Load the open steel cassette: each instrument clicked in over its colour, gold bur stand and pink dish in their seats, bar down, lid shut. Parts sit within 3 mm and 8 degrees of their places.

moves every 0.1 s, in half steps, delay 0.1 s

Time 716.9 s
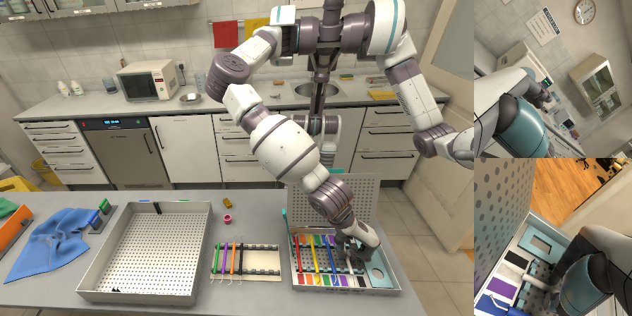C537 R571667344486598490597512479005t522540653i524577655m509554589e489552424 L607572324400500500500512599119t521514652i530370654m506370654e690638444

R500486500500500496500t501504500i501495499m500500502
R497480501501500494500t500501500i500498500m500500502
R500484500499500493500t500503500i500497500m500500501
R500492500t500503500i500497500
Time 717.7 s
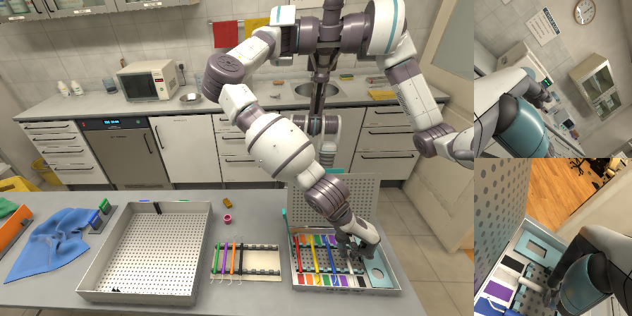C537 R571663344490599490597507479000t522545653i524571655m509554593e486553425 L607572324400500500500512599119t521514652i530370654m506370654e690638444

R498514499t499503500i500497500
R497518501t500504500i500497500
R498516499t500499500
R497516501t501504499i501496499m500500499
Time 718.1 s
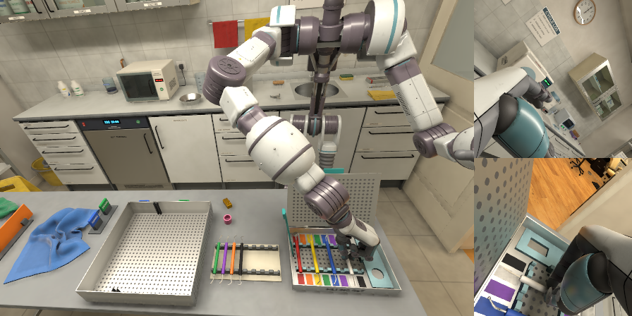C537 R571665344490599490597507479000t521548653i525568655m509554593e486555425 L607572324400500500500512599119t521514652i530370654m506370654e690637444

Ri501495498m500500497
Ri501496498m500500496
Rt502505499m500500496
Rm500500497
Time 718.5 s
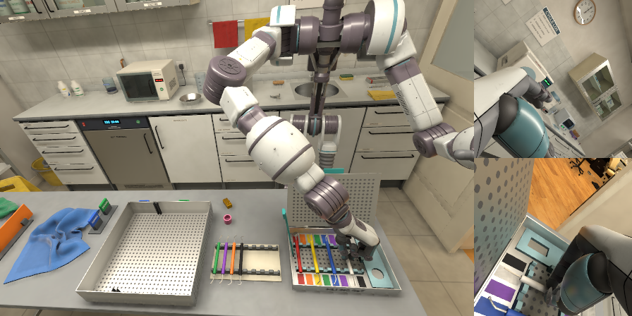C537 R571666344490599490597507479000t520548653i525567655m509554590e486555425 L607573324400500500500512599119t521514652i530370654m506370654e690638444

R498504499t501502499i500498499m500500499
R500488500t500499500i500499500m500500502
R493466497i500499500
R480446491t500498500i500501500
